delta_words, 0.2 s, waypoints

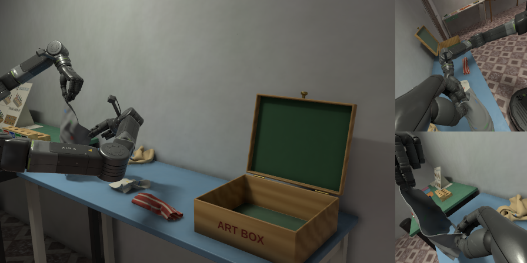R -429 417 1606, -87 49 -2, -2 0 100, 0, tips 16 45 122, 23 56 125, 6 52 123, -10 43 56, -22 42 51. L -527 279 1654, -12 96 -23, -85 2 53, 0, tips 18 -44 123, 24 -57 126, 6 -50 122, -10 -43 56, -22 -42 51. Base. Camera 615, 0 25 97, 100 1 0

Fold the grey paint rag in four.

R right 9 up 6 cw 3 tipright 3t501513495i498491497m500494497r500500499l501500500 L right 1 down 4 away 8 ccw 6t500485493i497512495m499503499r500500500l501501500 B500500500
